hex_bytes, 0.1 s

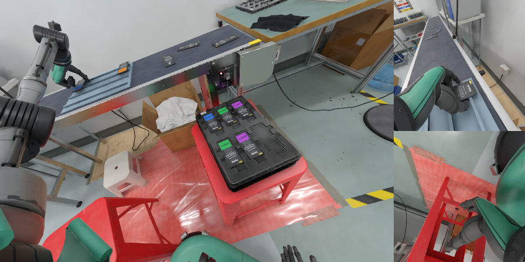R 194 652 -67, 4 -10 99, -11 99 10, 96, tips 15 -12 123, 21 106 124, 4 106 125, -13 107 122, -28 104 102. L -612 211 546, -13 91 39, 96 2 27, 34, tips 16 -13 124, 15 -80 125, 6 -44 74, -10 -40 66, -21 -39 59. Base. Head 28 26. Camera 982, -19 78 60, 97 24 0

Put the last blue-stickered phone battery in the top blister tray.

800800800800800800000800800800800800800800800800800800800800800800800800800800800800A4F800800800800800800800800800800800800800800800800800800800800
